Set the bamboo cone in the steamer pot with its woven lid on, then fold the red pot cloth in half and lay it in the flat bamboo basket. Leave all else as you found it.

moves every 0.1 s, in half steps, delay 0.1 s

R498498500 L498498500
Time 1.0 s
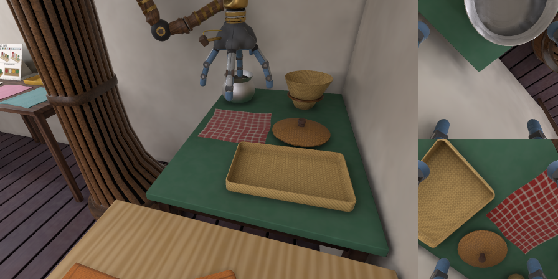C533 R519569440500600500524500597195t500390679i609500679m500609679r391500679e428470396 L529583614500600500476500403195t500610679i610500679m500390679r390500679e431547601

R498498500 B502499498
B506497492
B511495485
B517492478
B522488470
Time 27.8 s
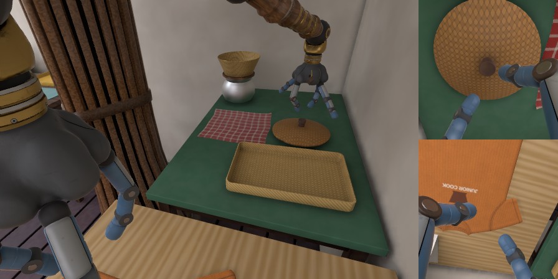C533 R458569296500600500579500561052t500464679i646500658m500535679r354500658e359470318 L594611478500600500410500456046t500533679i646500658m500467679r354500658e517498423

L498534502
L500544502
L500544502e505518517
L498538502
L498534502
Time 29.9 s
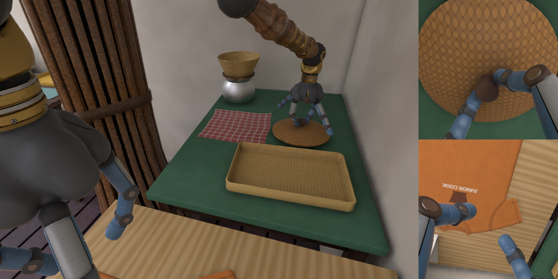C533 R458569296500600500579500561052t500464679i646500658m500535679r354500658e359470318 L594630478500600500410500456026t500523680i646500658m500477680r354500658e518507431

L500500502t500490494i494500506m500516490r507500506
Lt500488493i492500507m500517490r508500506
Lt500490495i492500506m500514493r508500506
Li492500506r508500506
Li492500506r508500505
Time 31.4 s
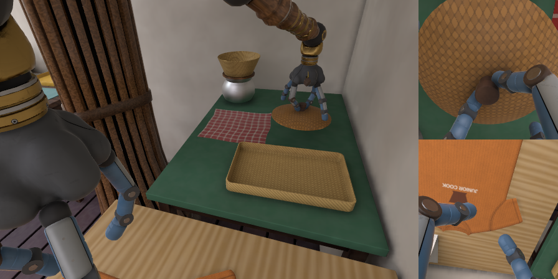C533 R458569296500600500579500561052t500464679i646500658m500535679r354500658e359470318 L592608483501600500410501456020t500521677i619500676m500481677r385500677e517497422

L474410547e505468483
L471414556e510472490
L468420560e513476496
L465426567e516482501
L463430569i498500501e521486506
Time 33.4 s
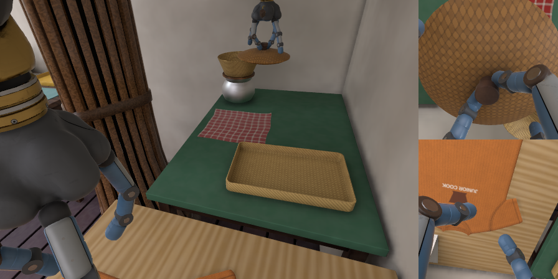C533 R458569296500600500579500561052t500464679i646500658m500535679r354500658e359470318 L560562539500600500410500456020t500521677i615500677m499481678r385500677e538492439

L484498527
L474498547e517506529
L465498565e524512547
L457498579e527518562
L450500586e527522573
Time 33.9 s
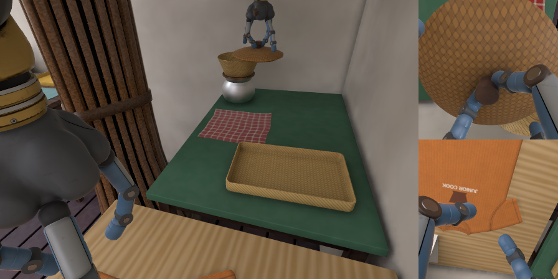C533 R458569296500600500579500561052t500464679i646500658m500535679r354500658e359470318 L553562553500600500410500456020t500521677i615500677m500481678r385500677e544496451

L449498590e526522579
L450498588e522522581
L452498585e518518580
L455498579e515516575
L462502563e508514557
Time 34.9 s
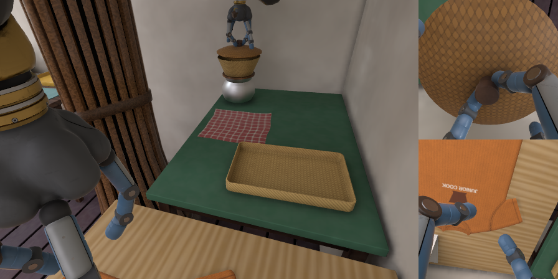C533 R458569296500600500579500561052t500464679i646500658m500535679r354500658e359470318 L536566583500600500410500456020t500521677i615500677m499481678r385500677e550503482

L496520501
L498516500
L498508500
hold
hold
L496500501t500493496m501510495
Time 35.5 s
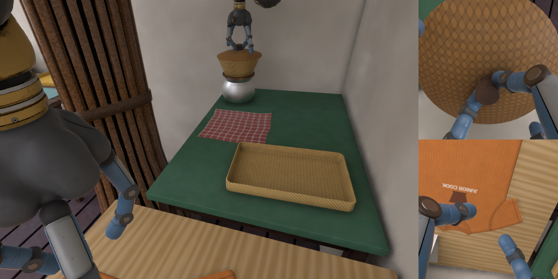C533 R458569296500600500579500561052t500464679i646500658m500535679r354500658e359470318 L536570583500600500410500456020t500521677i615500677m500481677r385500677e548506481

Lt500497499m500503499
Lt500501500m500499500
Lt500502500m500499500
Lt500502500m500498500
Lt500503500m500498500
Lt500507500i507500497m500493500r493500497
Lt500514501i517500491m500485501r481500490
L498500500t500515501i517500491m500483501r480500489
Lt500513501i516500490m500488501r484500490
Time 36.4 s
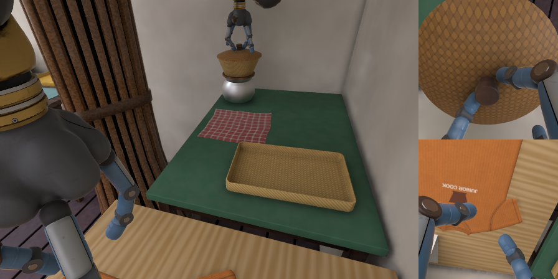C533 R458569296500600500579500561052t500464679i646500658m500535679r354500658e359470318 L536570583500600500410500456046t500534678i629500670m500468678r370500669e548506481

Lt500509501i514500489m501492501r486500490
Lt500502501i513500490m501499501r489500491
Lt500493499i505500496m500508498r496500497
Lt500488497i494500505m500515495r504500503
Lt500487495i492500506m500517493r507500506
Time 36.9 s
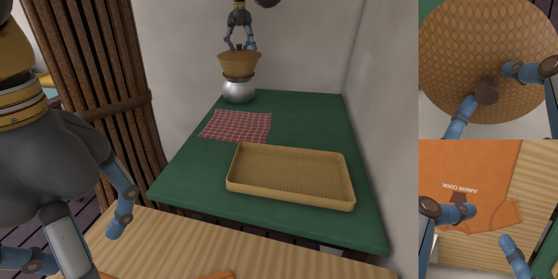C533 R458569296500600500579500561052t500464679i646500658m500535679r354500658e359470318 L536571583500600500410500456044t500534677i642500661m500470676r360500663e548506481

Lt500491497i492500506m500512495r507500505
Lt500495499i492500506m500507498r506500504
Lt500508505i510500492m500484507r489500491
Lt500511505m500480508r489500491
Lm500483506r489500491
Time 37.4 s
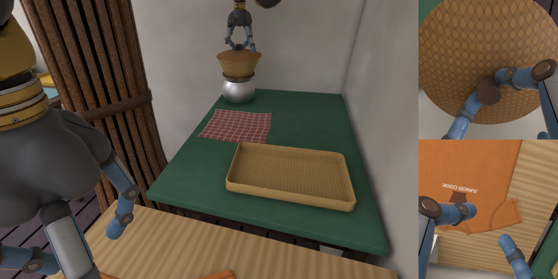C533 R458569296500600500579500561052t500464679i646500658m500535679r354500658e359470318 L536571583500600500410500456042t500531677i641500662m500469677r359500662e548506481

L496498499m500494502r495500495
hold
Lt500502501
R499500508 L498498502t500503501m500498501
R501502520 L496492503
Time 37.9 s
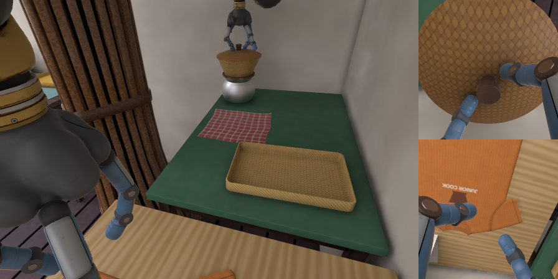C533 R458569297500600500579500561052t500464679i646500658m500535679r354500658e359470318 L536570583500600500410500456053t500536679i645500658m500464679r354500657e548506481

R505506542500498500500 L496478503m500499500
R507512566500496500500 L498462502t500499500m500501500
R511516587500494500500 L497456496t500498499m500501499e513478494
R515520599500494500500 L496458487
R516520603500494500500e521516504 L495466468
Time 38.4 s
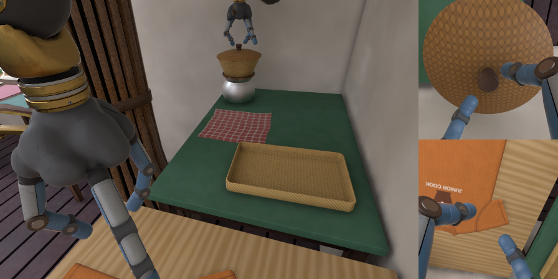C533 R461573316500600500577500564052t500464679i646500658m500535679r354500658e361474319 L536561582500600500410500456053t500536679i645500658m500464679r354500657e551502481

R516520603500494500500e527516505 L491482447e506468440
R515520601502494500500e530522507 L488496431e505456424
R513520601502494500500e532526509 L487502423e490470417
R513520601502494500500e536526510 L487508423e475488415
R514518603502494500500 L487516425e467494416
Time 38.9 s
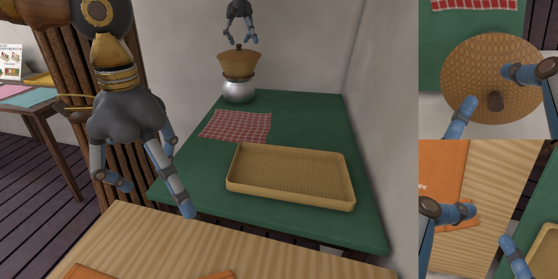C533 R466579344500600500574500568052t500464679i646500658m500535679r354500658e368480321 L534560563500600501410501456052t500536679i645500658m500464679r354500657e549495461

R514520605500494500500 L487520427e462494419
R516520603500494500500 L488522429e460490420
R516518603500494500500 L492522428e458486420
R514520603502494500500 L495522426e456480420
R513520601502494500500 L504518426498496500500
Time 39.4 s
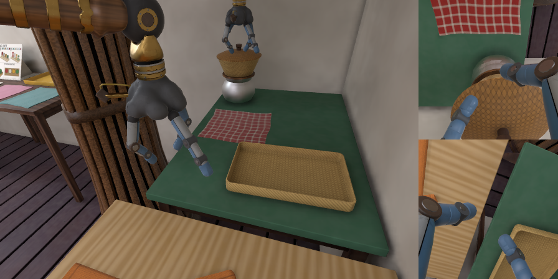C533 R471584370500600500570501571052t500464679i646500658m500535679r354500658e379486325 L532566545500600501410500456052t500536679i645500658m500464679r354500657e540494444

R516518603500494500500 L511512433498490500500e453482429
R516518603500494498500 L520508440500482500500e459476438
R516520603500494498500 L529506444500478500500
R514520603500494500500 L533504446498476500500
R516518603502494500500 L538500447498474500500
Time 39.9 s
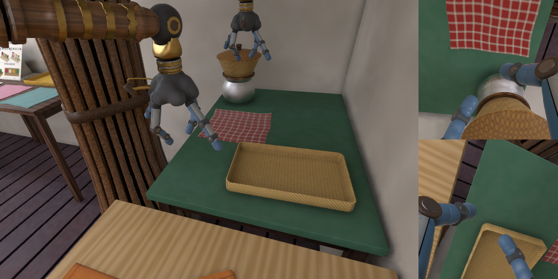C533 R476590401499600499565501576052t500464679i646500658m500535679r354500658e398498336 L539569526500600500419500441052t500536679i645500658m500464679r354500657e529484424

R516518603502494498500 L539500447500474500500
R514520603500494498500 L539500447500474500500e485444462
R513520601500494500500 L538500447500474498500e486446466
R515518601500494498500 L538500447500474498500e485450470
R514518603502494498500 L534504451500476500500
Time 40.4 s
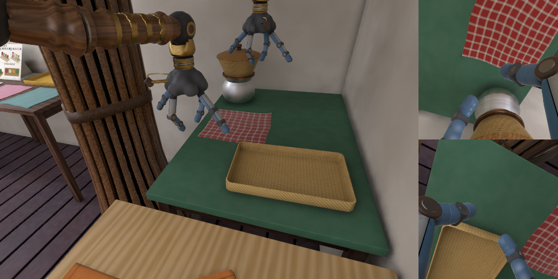C533 R481596430499600500561501579052t500464679i646500658m500535679r354500658e415507352 L551570511500600500437500422052t500536679i645500658m500464679r354500657e526470415

R514518603502494498500e558520565 L531512456500476500500
R514520603500494498500 L524530465500480500500
R515518601500494498500 L516552477
R514520603502494500500 L510568486500498498500
R516518603502494498500 L501572494e496540511
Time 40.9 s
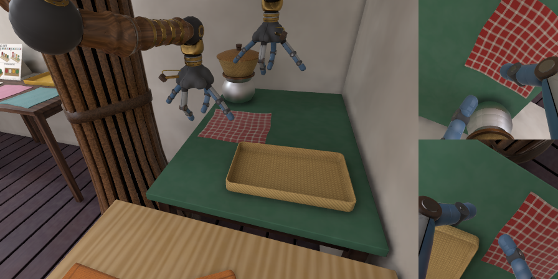C533 R486602458499600499557501582052t500464679i646500658m500535679r354500658e431513373 L558581503499600500449500414052t500536679i645500658m500464679r354500657e523471413

R513520601502494498500 L495574497e498540514
R515520601502494498500 L496574499e496544515
R517524597502494498500 L495574497e492544514
R518528590502494498500 L492572491e490542512
R518530582 L492568489e490538510
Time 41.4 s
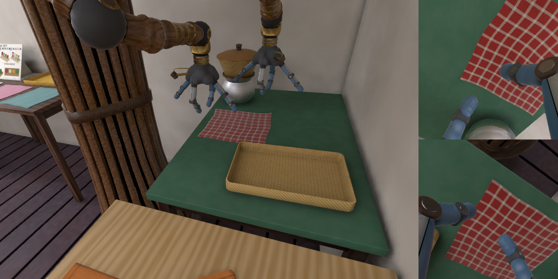C533 R490608483499600499552501585052t500464679i646500658m500535679r354500658e440515392 L558601502500600500449500414052t500536679i645500658m500464679r354500657e522480416

R517532574 L492560487
R518534568e519498574 L491554483
R519536564e517496574 L491552483
R521538561e511498577 L491550481
R520540559e508498580 L491544481
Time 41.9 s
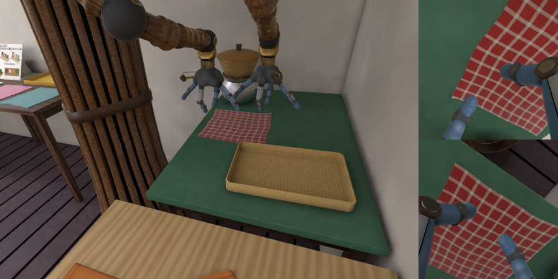C533 R496619505499600499552501586052t500464679i646500658m500535679r354500658e447515420 L556619497500600500449500414052t500536679i645500658m500464679r354500657e518491419

R517534552 L491534483
R512524536 L492522489
R507512519 L495510493
L495502497
hold
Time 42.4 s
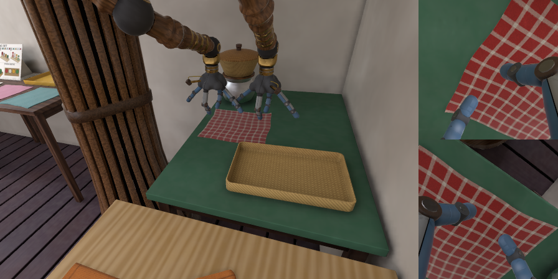C533 R499625514499600500552501586052t500464679i646500658m500535679r354500658e447515433 L555625494500600500448500414052t500536679i645500658m500464679r354500657e516493419

hold
hold
hold
R501508506498500500500 L499508506496500503500
R502518510494500503500 L502518510494500503500
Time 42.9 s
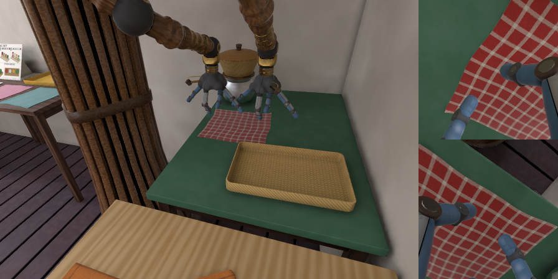C533 R499626513500600500552500586052t500464679i646500658m500535679r354500658e447515432 L555625494500600500448500414052t500536679i645500658m500464679r354500657e516493419

R505530515491500506500 L504530513490502504500
R508538521489500506500 L505538517489502506500
R505538519490500504500 L503538518491500506500
R500530514492500501500 L502530512492500503500e527520540
R497522505496500501500 L499522506
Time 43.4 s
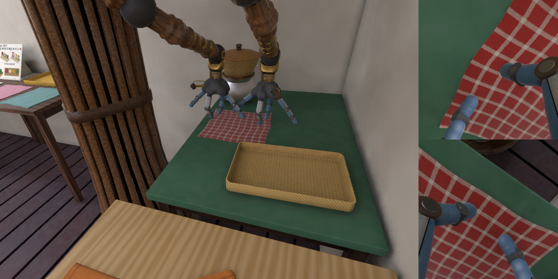C533 R501636518494599491551511585052t500464679i646500658m500535679r354500658e444512459 L557636498494599491448489415052t500536679i645500658m500464679r354500657e524501431

R496518501 L498516500498500500500
R498514498 L498514498
R496512499 L498514500
R496506501
L498502500m500500501
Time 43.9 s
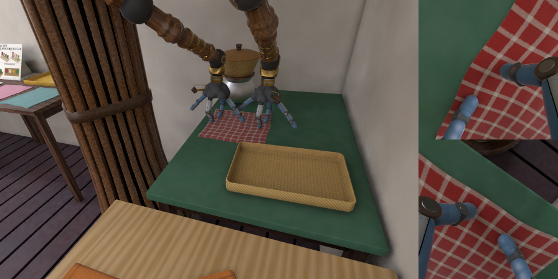C533 R501640518494599491551511585050t500464679i646500658m500533678r354500658e440511468 L557640498494599490448489415051t500536679i645500658m500465678r354500657e524503433

hold
R493502495m500504502
Rm500505502 Lm500498502
Rm500506503
Rm500507503 Lm500497502
R490500488 L494502491
R486502478m499508504 L491502481m500496502
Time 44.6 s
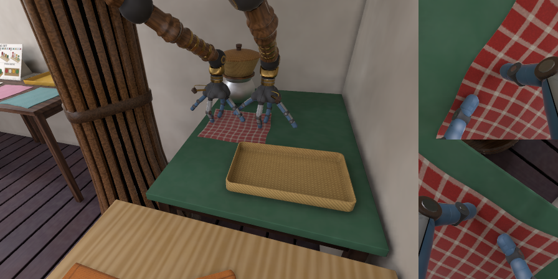C533 R502640518495599491551510585049t500464679i646500658m500533677r354500658e441511466 L557640498494599491448489415050t500536679i645500658m500466678r354500657e524503433

R482504469m499507504 L487502470
R479506461m498505503 L486504464m501500501e479504485
R481508461496502503500 L486508464m502504500e469514487
R483512462m497497500 L484510466m503509498e470518489
R485512472500502500500m495490499 L488508476500500500500m504514497
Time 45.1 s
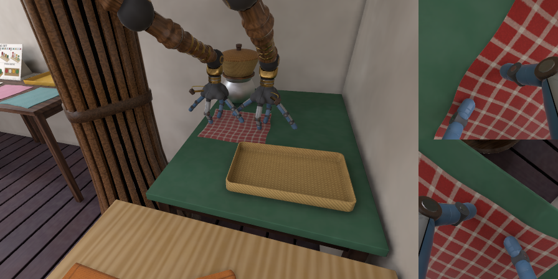C533 R500639513496600493551508585065t500464679i646500658m503549682r354500658e444515449 L555639493495600493448492415064t500536679i645500658m497452682r354500657e516504427

R489510482506500497500m494485498e501512457 L494504487505500495500m505517496
R492508487506500497500m495484497 L499502494507500493500m504515496
R495506493504502497500m496486497 L498500498507500495500m501505498
R494504499502502498500m498490497 L494498503506500497500m499498500
Lm498495501
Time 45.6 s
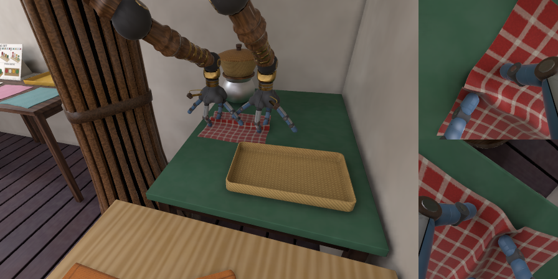C533 R499640510500600500552500585050t500464679i646500658m498534679r354500658e443519438 L554640490500600500448500415047t500536679i645500658m502469677r354500657e510504422

R494500503500500500500m501500499
Rt500501501m502499501 Lt500499500m499500501
Rt500504500m503497501 L500500498t500496500m500503500
Rt500505500m502497501 Lt500495500m500504500
Rt500503500m501495500 Lt500495500m500505500
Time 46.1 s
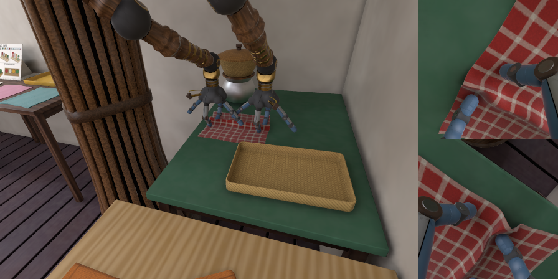C533 R499640510500600500552500585045t500465679i646500658m499529679r354500658e443518438 L554640490500600500448500415047t500534679i645500658m500467679r354500657e510504422

Rt500499500m500495500 Lt500495500
Rm500495500 Lt500496500m500504500
Rm500494500 Lt500496500m500505500
Rm501493499 Lt500496500m500505500
Rm501493499 Lt500496500m500505500
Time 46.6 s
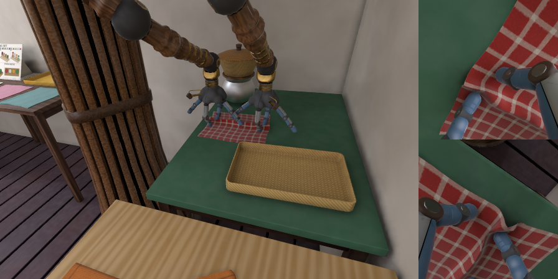C533 R499640511500600500552499585040t500466679i646500658m499525680r354500658e443519438 L554640491500600500448500415034t500527679i645500658m500473679r354500657e510504422

Rm501492499 Lt500495500m500505500
Rm500494499 Lt500495500m500505500
Rm500493499 Lt500495500m500505500
Rm500493499 Lt500495500m500505500
Rm500494499 Lt500495500m500506500
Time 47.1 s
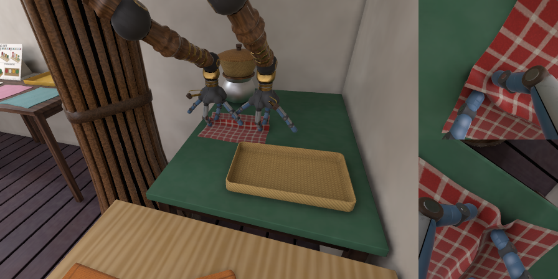C533 R499640511500600500552499585032t500466679i646500658m500518680r354500658e443519438 L554640491500600500448500415020t500519679i645500658m500479679r354500657e510504422

Rm500493499 Lt500495500m500506500
Rm500493499 Lt500495500m500506499
Rm500494499 Lt500495500m500506499
Rm500493499 Lt500495500m500506500
Rm500492500 Lt500495500m500505500
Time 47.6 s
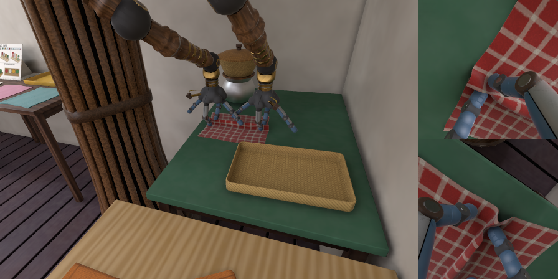C533 R499640511500600501552499585026t500466679i646500658m500512680r354500658e443519438 L554640491500600500448500415004t500512679i645500658m500487679r354500657e510504422

Rm500492501 Lt500495500m500506500
Rm501492499 Lt500494499m500508501
Rt500506498i498500501m501490493r501500501 Lt500492500
Rt500512495i493500506m500482487r507500506 Lt500491495i499500501m500511493r501500502
Rt500516493i492500506m500479484 Lt500482490i494500505m500521489r504500504
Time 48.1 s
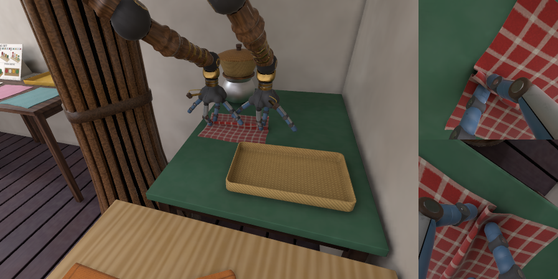C533 R498640510500600500552500585012t500469678i644500659m500500677r355500658e443519438 L554639491500600500448500415000t500511683i645500658m500492683r354500657e510504422

Ri492500506m500485490r508500506 Lt500476486i492500506m500531482r508500506
Ri492500506m500489493r508500506 Lt500477487i492500506r508500506
Ri492500505m500489493r508500506 Li492500506r508500506
Ri492500505m500489493r508500505 Li492500506m500530482r508500506
Rt500509496i492500505r508500505 Li492500505r508500505
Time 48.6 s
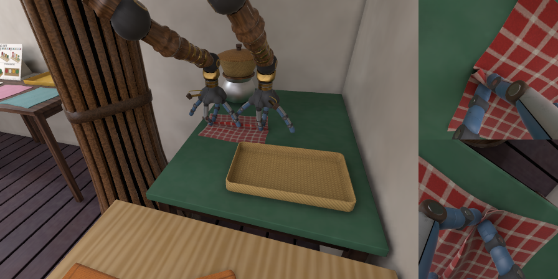C533 R498641510500600500552500585000t500474676i632500668m500493673r367500668e443519438 L554639491500600500448500415000t500511683i635500666m500493683r364500665e510504422

Ri492500505m500489493r508500505 Li492500505r508500505
Ri493500504m500489493r508500505 Li492500505r508500505
Rt500510495i492500504m500488493r509500505 Li492500505r508500505
R496498499i493500504 Li491500505r508500505
Ri494500503 Lr509500504
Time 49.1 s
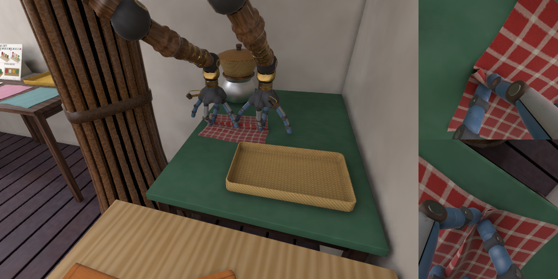C533 R498640510500600500552500585000t500473677i622500674m500492674r378500674e443519438 L554639491500600500448500415000t500511683i624500673m500493683r375500672e510504422

Ri496500502m500489493r503500501 Lr507500503
Rr503500501 Li497500501r505500502
Rt500512494r503500501
Rm500489493 Li498500501
hold
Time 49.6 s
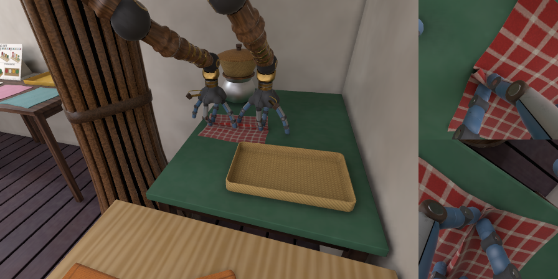C533 R498640510500600500552500585000t500472678i616500677m500490674r384500677e443519438 L554639491500600500448500415000t500511683i616500677m500493683r384500677e510504422

Rm500489492
Rt500514494m500488492
hold
hold
Rt500514493m500487491
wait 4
R498486498t500517491m500484488 L496490501t500473484m500533479
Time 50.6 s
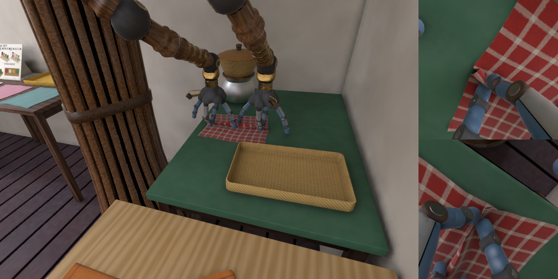C533 R498640510500600500552500585000t500472678i616500677m500490674r385500677e443519438 L554639491500600500448500415000t500511683i616500677m500493683r384500677e510504422

R498470498t500519490m500481486 L496474501t500471482m500536476
R498448498m500480485 L498450498t500470482m500537476
R496430501 L498428500
R496418501e522476464 L496418501e508454474
R498414500 L498414500t500470481e510450476
